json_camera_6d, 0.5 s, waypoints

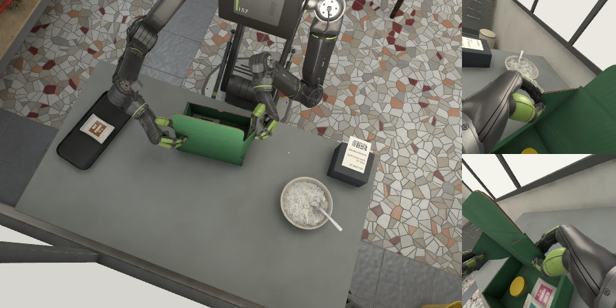R -150 -60 1040, 89 15 43, -1 95 -31, 2, tips 15 40 123, 23 57 125, 7 57 124, -10 43 56, -22 42 51. L 72 -61 1042, -54 83 15, -82 -56 14, 0, tips 17 -43 122, 24 -55 124, 7 -55 124, -10 -43 56, -22 -42 51. Base. Camera 1134, 4 -31 -95
{"right": {"position": [-0.150, -0.060, 1.040], "rotation": [0.454, -0.275, -0.848, -0.006, 0.950, -0.312], "gripper": 0.002, "thumb": [0.015, 0.040, 0.123], "index": [0.023, 0.057, 0.125], "middle": [0.007, 0.057, 0.124], "ring": [-0.010, 0.043, 0.056], "little": [-0.022, 0.042, 0.051]}, "left": {"position": [0.072, -0.061, 1.042], "rotation": [-0.202, 0.046, -0.978, -0.817, -0.559, 0.143], "gripper": 0.000, "thumb": [0.017, -0.043, 0.122], "index": [0.024, -0.055, 0.124], "middle": [0.007, -0.055, 0.124], "ring": [-0.010, -0.043, 0.056], "little": [-0.022, -0.042, 0.051]}, "base": [0.000, 0.000, 0.000]}

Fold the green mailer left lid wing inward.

{"right": {"position": [-0.148, -0.060, 1.044], "rotation": [0.454, -0.276, -0.847, 0.002, 0.951, -0.309], "gripper": 0.001, "thumb": [0.012, 0.065, 0.111], "index": [0.021, 0.046, 0.120], "middle": [0.005, 0.042, 0.116], "ring": [-0.011, 0.044, 0.056], "little": [-0.021, 0.042, 0.051]}, "left": {"position": [0.038, -0.072, 1.044], "rotation": [-0.114, 0.100, -0.988, -0.934, -0.351, 0.072], "gripper": 0.000, "thumb": [0.017, -0.048, 0.120], "index": [0.023, -0.052, 0.123], "middle": [0.007, -0.052, 0.122], "ring": [-0.010, -0.043, 0.056], "little": [-0.022, -0.042, 0.050]}, "base": [0.000, 0.000, 0.000]}
